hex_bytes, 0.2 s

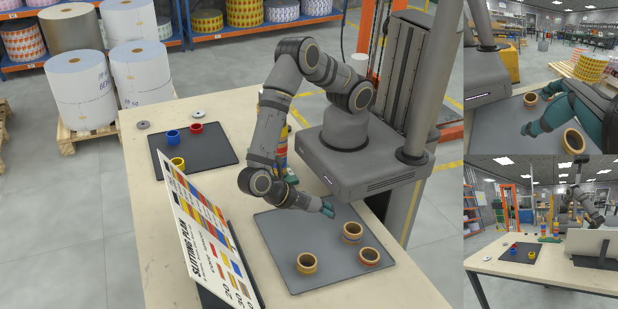R 177 738 764, 33 78 53, 85 0 -52, 64, tips 13 1 105, 17 78 105, 3 78 105. Base. Camera 1646, -3 59 81, 100 5 0

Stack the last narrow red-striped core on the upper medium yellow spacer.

748A3C81C9227F469F34C800800800800800800800800800800800800
